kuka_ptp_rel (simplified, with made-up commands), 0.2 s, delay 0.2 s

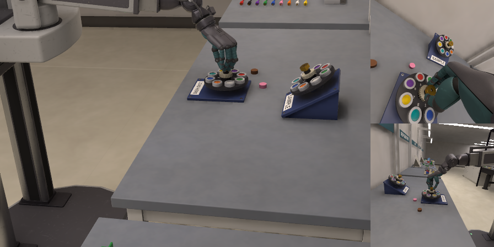R joints -6 82 41 -23 -51 39, 669 20 93, 0 0 -100, 91 -41 0, 20, tips 15 29 121, 23 64 123, 3 66 123, -12 58 120, -28 60 108. Torso joints 708. Base. Camera 969 -1817 831, -21 87 -45, 98 20 -7

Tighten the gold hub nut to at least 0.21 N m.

PTP_REL {A1 -1.61, A2 0.19, A3 14.1, A4 -4.15, A5 -6.61, A6 11.94}
GRIP(5.2)
SET_thumb({thumb_x 1.7, thumb_y 2.3, thumb_z -0.8})
